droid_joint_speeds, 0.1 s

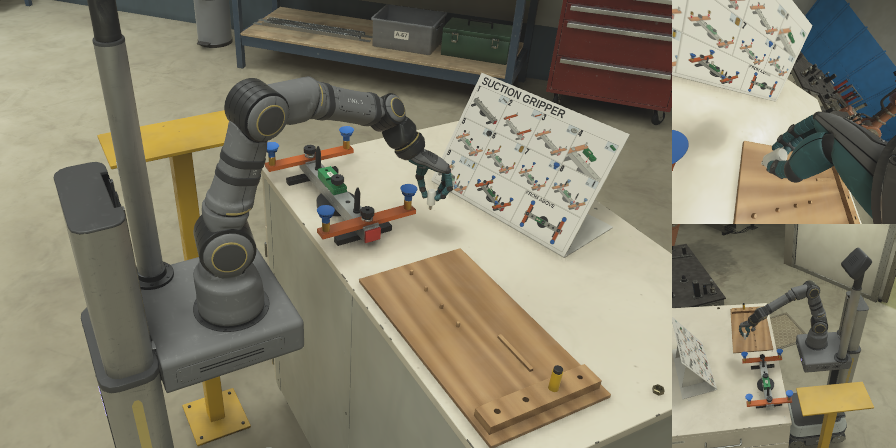R joints 9 10 21 104 -43 46 71, 523 20 1066, 0 0 -100, 82 -57 0, 12, tips 12 25 105, 20 50 106, 6 51 105. Torso joints 576. Base. Camera -215 -1050 1885, 35 74 -57, 90 -43 1

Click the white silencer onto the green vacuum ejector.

[-0.13, 0.08, 0.57, -0.03, -0.32, 0.36, 0.63, 1.00, 0.000, 0.000, 0.000, 0.000, 0.000, 0.000, 0.000, 0.000, 0.000, -0.003, 0.000, 0.000, 0.00]
